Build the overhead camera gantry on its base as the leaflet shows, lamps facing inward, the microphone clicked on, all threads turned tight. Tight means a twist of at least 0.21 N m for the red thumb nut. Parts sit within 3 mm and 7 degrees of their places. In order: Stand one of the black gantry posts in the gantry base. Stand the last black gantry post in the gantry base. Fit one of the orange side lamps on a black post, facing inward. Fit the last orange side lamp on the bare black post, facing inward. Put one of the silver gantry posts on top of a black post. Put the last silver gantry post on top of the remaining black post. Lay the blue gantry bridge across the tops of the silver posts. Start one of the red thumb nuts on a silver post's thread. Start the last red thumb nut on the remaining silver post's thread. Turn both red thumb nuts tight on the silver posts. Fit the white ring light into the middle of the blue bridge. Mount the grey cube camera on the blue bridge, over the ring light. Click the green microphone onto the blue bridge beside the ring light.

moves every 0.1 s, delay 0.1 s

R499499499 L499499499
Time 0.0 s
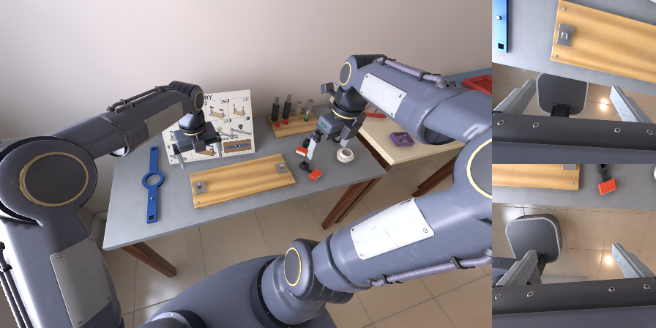C552 R556608349500600500592500540110e559532272 L460625355500600500592500540110e434547284

B502498499
B507492497
B515484495
B523475493
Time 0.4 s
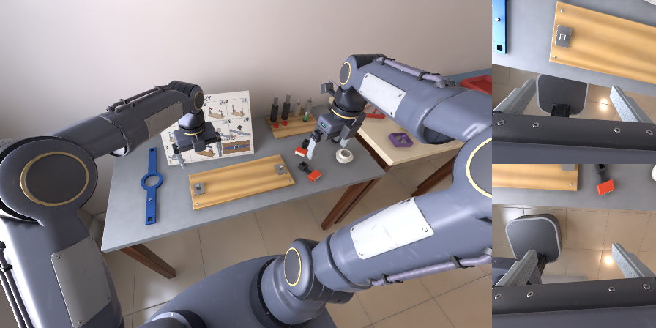C552 R556607350500600500592500540110e559532273 L460625356500600500592500540110e434547284

B529468490
B534462488
B538458487
B542454485
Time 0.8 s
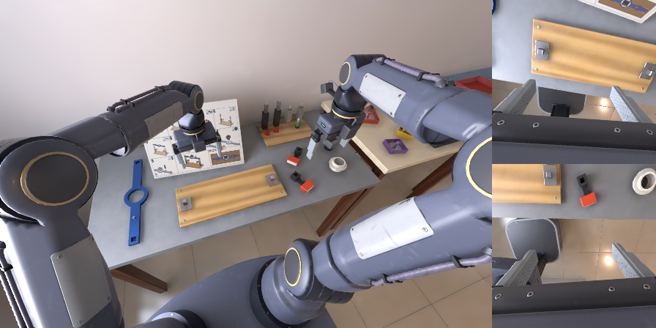C552 R556608349500600500592500540110e558532271 L460625355500600500592500540110e432547281

B543451484
R501500499 L501500499 B543451485
B544451485
B541455485
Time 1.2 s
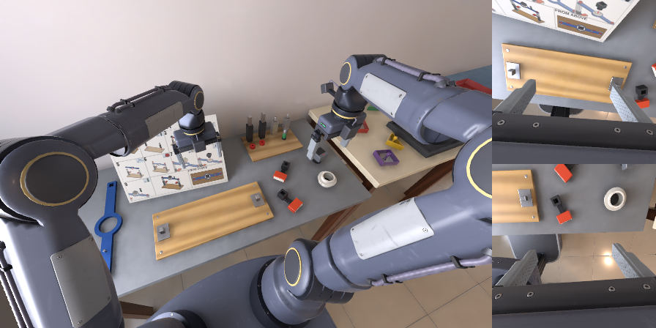C552 R556608349500600500592500540110e557532270 L460625355500600500592500540110e432547280

B538458486
B535462488
B529468490
B522475492
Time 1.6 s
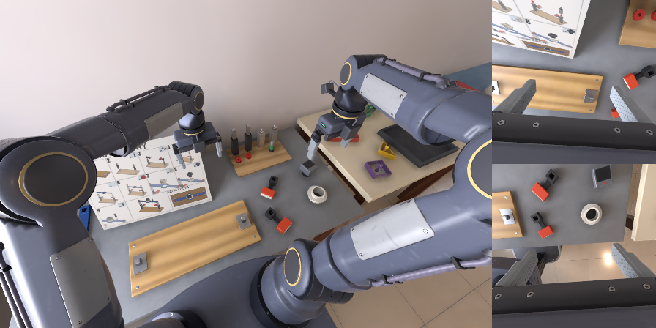C552 R556608349500600500592500540110e557532270 L460625355500600500592500540110e432547280

B516483495
B508492498
hold
hold
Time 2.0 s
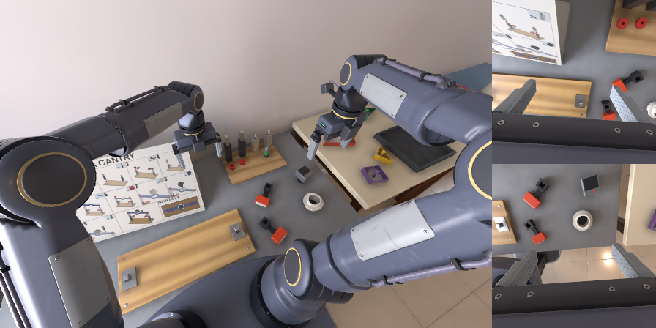C552 R555608348500600500592500540110e558532271 L460625354500600500592500540110e433547282

hold
hold
hold
hold
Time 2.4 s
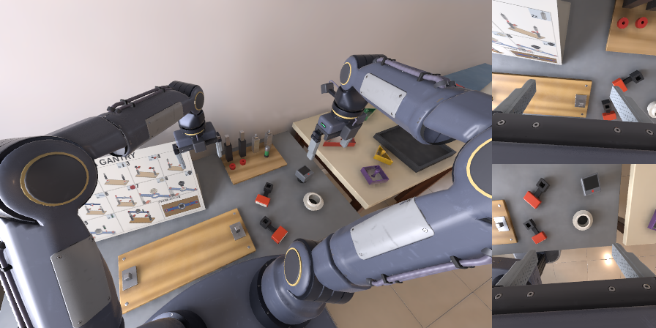C552 R556608349500600500592500540110e559532272 L460625355500600500592500540110e434547284

hold
R495501502500500500460 L494499496500500500460
R490504508500499500460 L486498492500500500460
R482509517500495500460 L474496485500500500460
R474513524500490500460 L463494479500501500500
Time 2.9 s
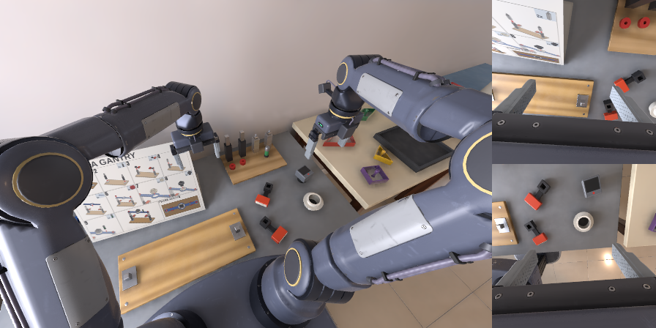C552 R554609351500600500591500541108e559532275 L457625354500600500592500540110e432546282

R468517530501482500460 L454493474500502500500
R463519535501474500465 L449493471500503500463
R462519536500469500500 L448493470500504500500
R461521538500467500500 L446492469500505500500
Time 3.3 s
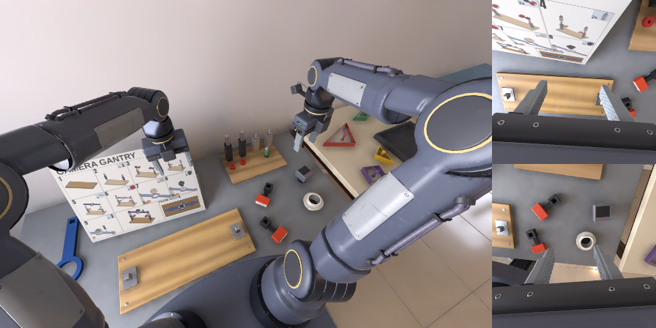C552 R541616364500600500578500563050e558535291 L439623344500600500593500537070e422540271

R461521537501467500500 L447492470500505500500
R462520537501466500500 L448493470500505500500
R462519537501466501500 L448493470499504500500
R461520537501466501500 L447492469499504501500
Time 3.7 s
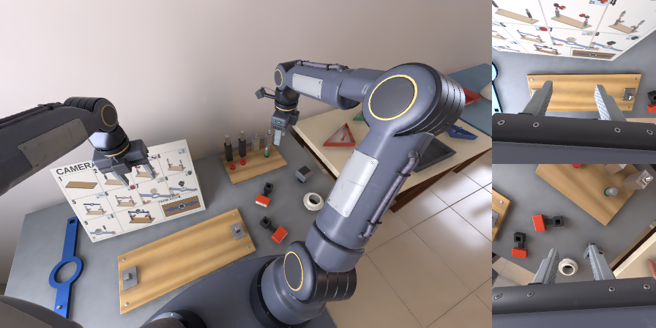C552 R524625381501600499538501593044e553542313 L416620331500600501595499530061e413537256

R462520537501467500500 L448493470500505501500
R463520536501468500500 L449493471500505500500
R463520536501470500500 L447492470500504500500
R466518535501475500500 L448492470500504500500
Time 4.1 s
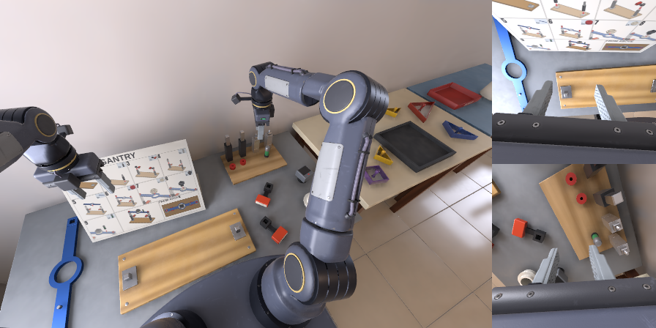C552 R508635398500600499488501599044e544555332 L393617318500600500597500524061e408536244

R471516530501483500500 L447492469500505500500
R477512522501491501500 L448493471500505501500
R485508515501496501500 L448493471500504501500
R491504509 L453493472
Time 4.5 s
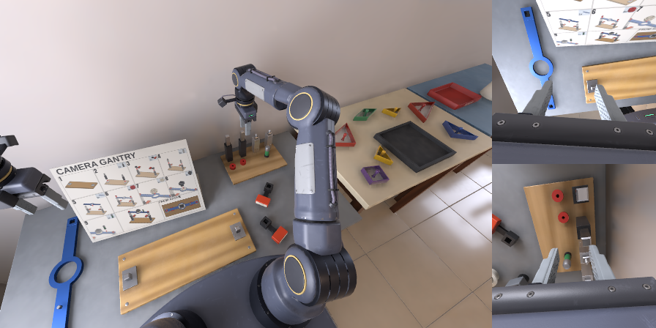C552 R495642411500600500462500592044e533569344 L370614306500600501599500517061e406536238

R497501504500500500500 L458494475500502500500
L466495480
L477496487
L488498492
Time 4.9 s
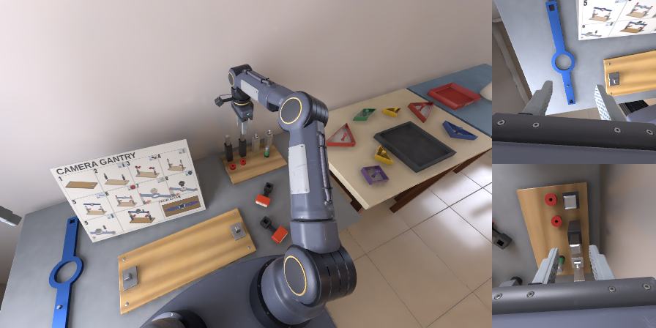C552 R492643413500600500461500592044e530573346 L351611295501600501599499514061e403537238

L495499496499500501500
hold
hold
hold
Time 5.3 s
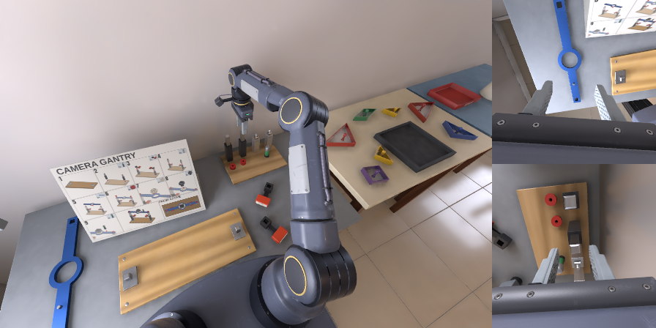C552 R492643413500600500461500592044e530573345 L348611293500600500599500514061e402538238

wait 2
L502499499
R501499499
hold
L501499499
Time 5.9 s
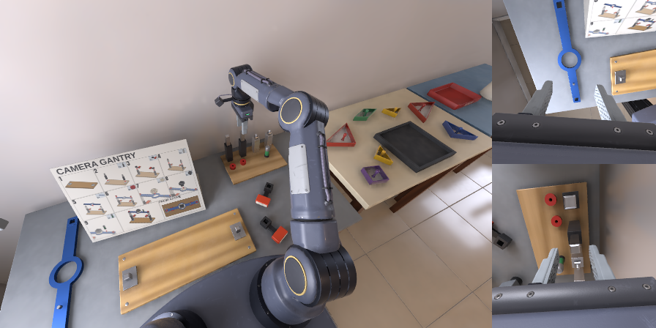C552 R492643413500600500461500592044e530573345 L348611293500600500599500514061e402538238

hold
R500500499501500500490
R501503499501499500500
R501507499
R501514500500499500500
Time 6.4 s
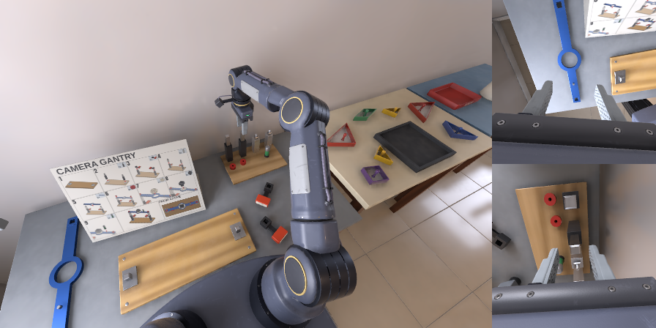C552 R493644413500600501460499592044e530572345 L348611293500600500599500514061e402538238

R501521501
R501525500
R501524499
R501517499
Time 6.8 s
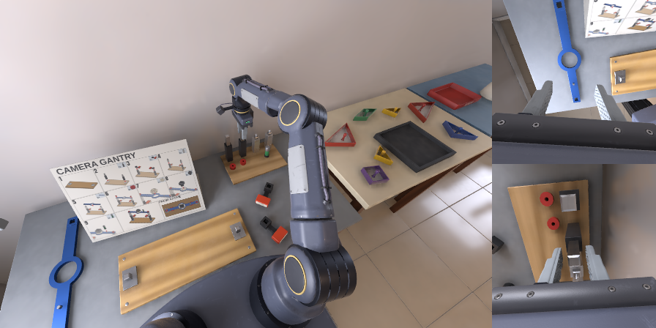C552 R493653414500600500459500591034e530575347 L348611293500600500599500514061e402538238

R501510499
R501504499
hold
hold
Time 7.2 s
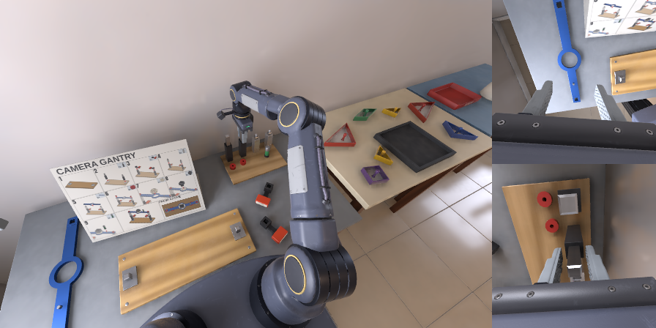C552 R493658414500600500459500591034e530577348 L348611293500600500599500514061e402538238

R500499499500500500466
hold
hold
hold
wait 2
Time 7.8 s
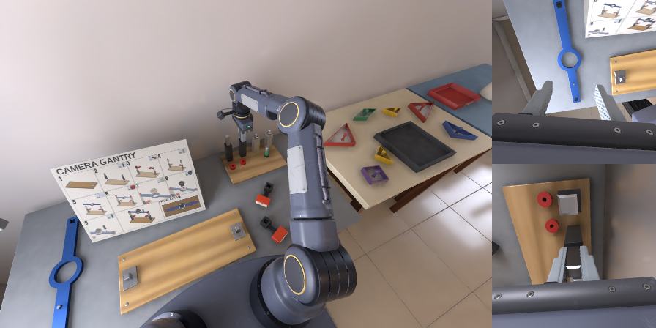C552 R492658414500600500459500591016e530577348 L348611293500600500599500514061e402538238

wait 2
R501492499
R501485497
R501477487
R502474472e516472485
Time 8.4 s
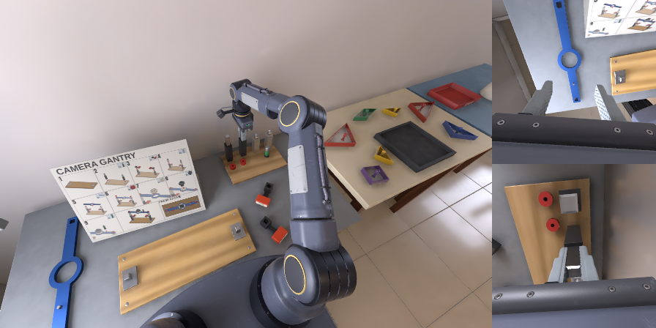C552 R493655413500600500459500591016e531576347 L348611293500600500599500514061e402538238

R501477456
R500485445
R497490440
R494492440
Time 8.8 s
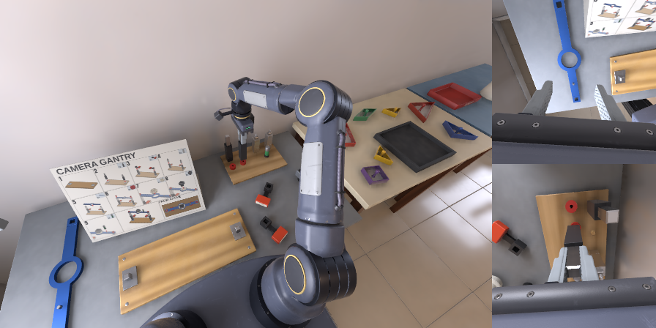C552 R493646396500600501459499591016e538561338 L348611293500600500599500514061e402538238

R490494440
R487496440
R484496440
R482496443
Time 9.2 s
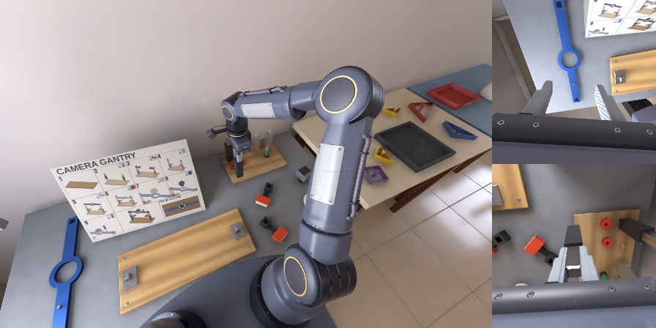C552 R488644370500600501459499591016e542548326 L348611294500600500599500514061e402538238

R478497443
R476497444
R473498446
R471498447
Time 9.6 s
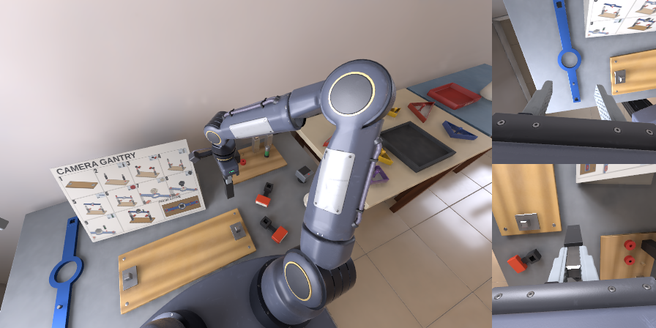C552 R479643346500600501459499591016e539542318 L348611294500600500599500514061e402538238

R469498449
R466498450
R463499452
R461499455
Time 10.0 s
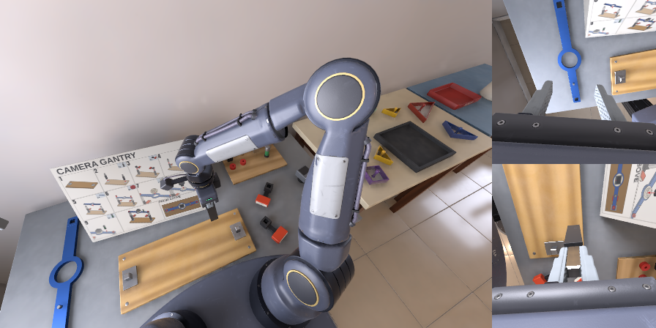C552 R465643323500600501459499591016e529540315 L348611294500600500599500514061e402538238

R459499457
R457499458
R455500460
R453500463
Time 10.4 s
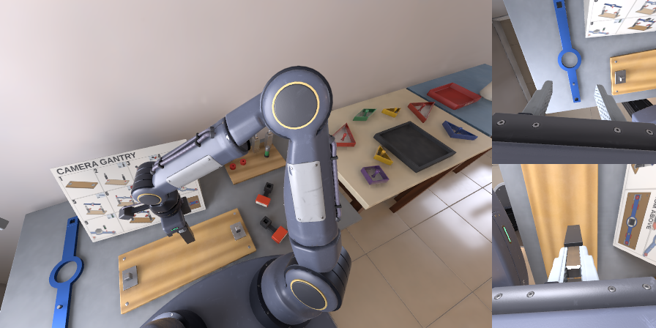C552 R446643304500600501459500591016e512542313 L348611294500600500599500514061e402538238

R451501466
R449501468e453520488
R450502472
R451503475
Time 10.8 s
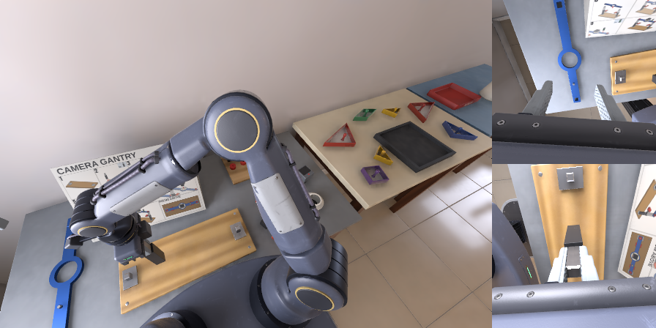C552 R425643289501600500459500591016e491549308 L348611294500600500599500514061e402538239

R458504480
R467504487
R478504493
R487504496
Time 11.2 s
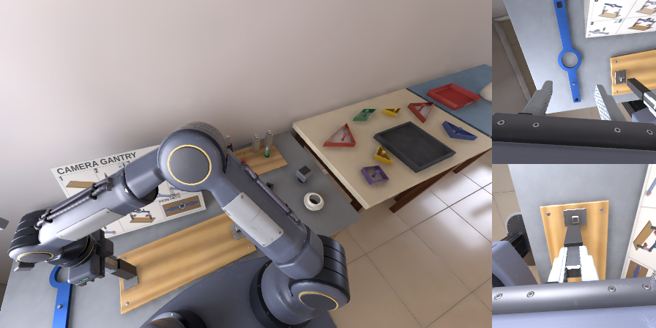C552 R406645281501600500459500591016e476558301 L348611294500600500599500514061e403538239

R496502499500501500500
R500500500
hold
hold
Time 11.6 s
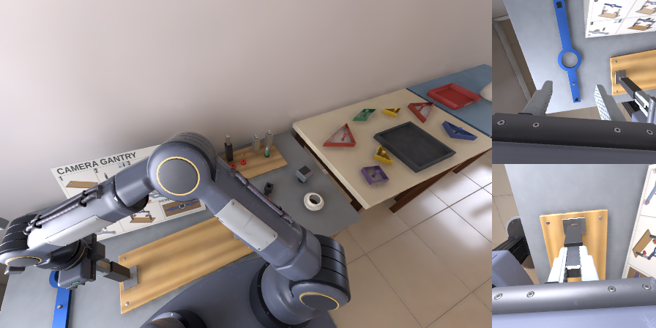C552 R402647280501600500460500592016e473561299 L348611294500600500599500514061e402538238

R502499499
hold
R501500500
R501502500500499501500
R502504501
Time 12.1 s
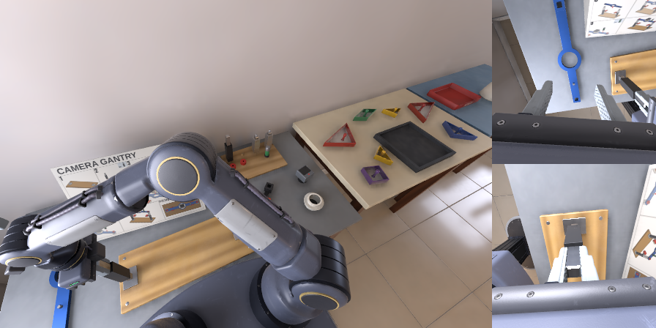C552 R402647280501600500460500592016e473561299 L348611294500600500599500514061e402538239

R502504500
R501504500
R501505499
R501505499
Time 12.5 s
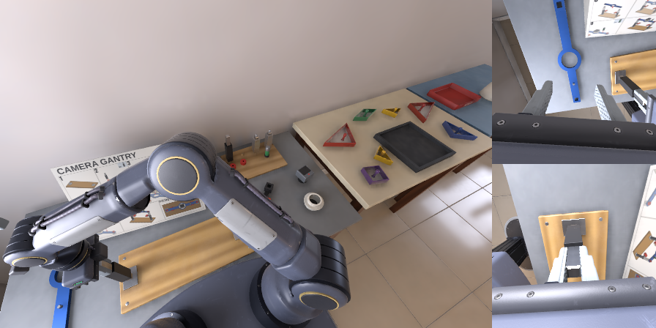C552 R402649280500600500459500591016e472561300 L348611294500600500599500514061e402538239

R502505500
R502505500
R501505500
R501504499
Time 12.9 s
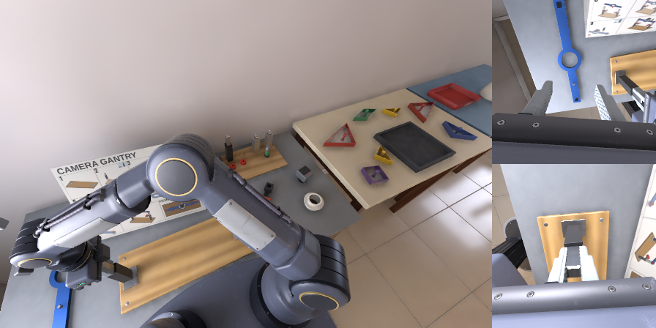C552 R402652280500600500459500591016e472562300 L348611294500600500599500514061e402538239

R501504499
R501504500
R501505500
R501504500
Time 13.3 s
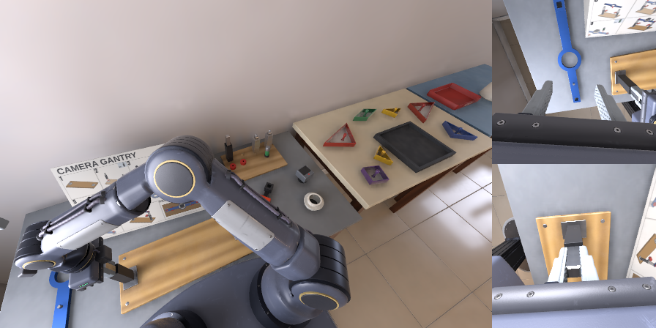C552 R402654280500600500459500591016e471563300 L348611294500600500599500514061e402538239

hold
hold
R502501499500500500513
hold
hold
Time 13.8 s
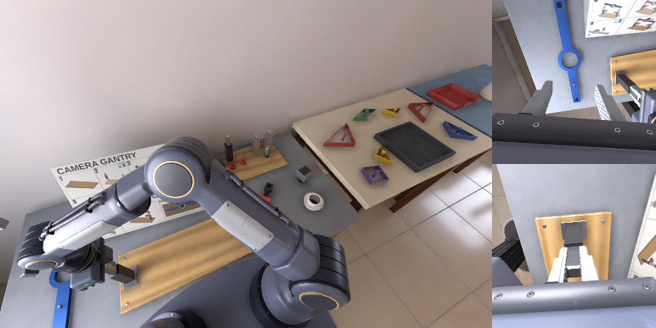C552 R402655280500600500459500591016e470564300 L348611294500600500599500514061e402538239

R501500500
R501497500
R501491500
R501482499
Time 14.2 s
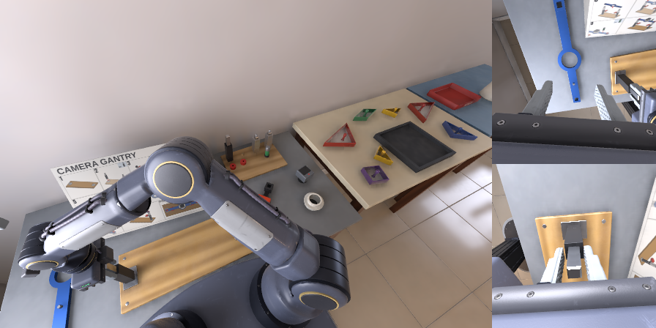C552 R402656280500600500459500591029e471564300 L348611294500600500599500514061e402538239

R501472499
R505466502500500500515
R515466511
R527472521
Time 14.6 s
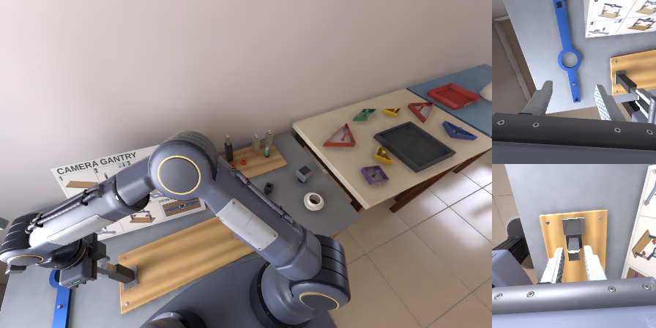C552 R403645281500600500459500591029e474559300 L348611294500600500599500514061e402538239

R537481532
R543487540
R543492544e542486526
R542495545
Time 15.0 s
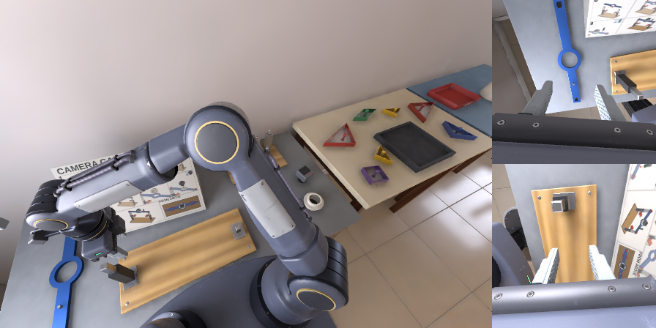C552 R417636294500600500459500591044e489550308 L348611294500600500599500514061e402538239

R540496546500501500500
R539497547500503500500
R539498550500508500500
R536498549500515500500
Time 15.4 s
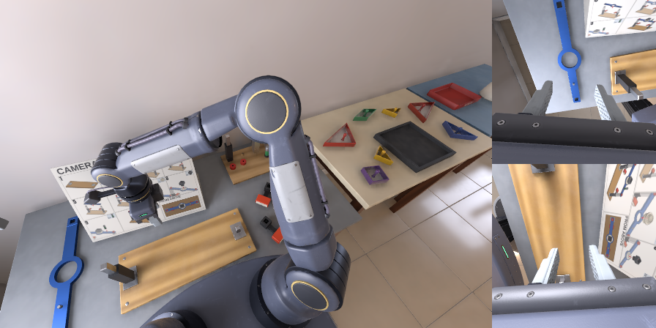C552 R434634314499600500461500592044e507546316 L348611294500600500599500514061e402538238

R535498551500523500500
R533499551500529499500
R532500554501532499500
R530500553501532500500
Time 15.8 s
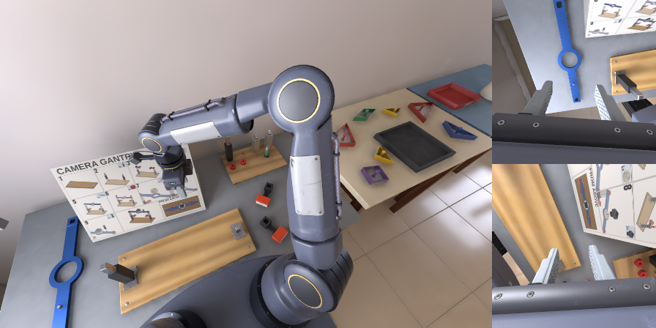C552 R449634336500600500493500600044e520544319 L348611294500600500599500514061e402538238

R529500553500531500500
R528501555500532500500
R525502556500532500500
R523502556500531500500
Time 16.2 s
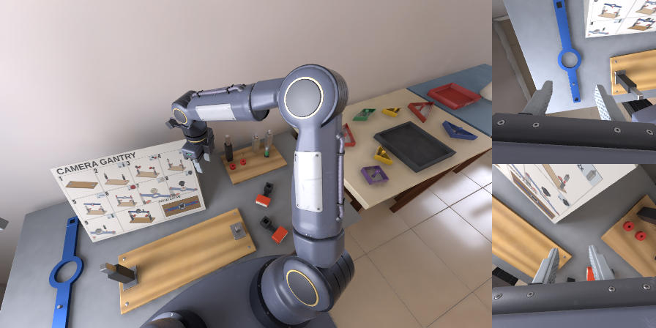C552 R462634360500600500540500591044e524546323 L348611294500600500599500514061e402538238

R523504558500532500500
R520505556501531500500
R517506556501528500500
R515509554501523500500
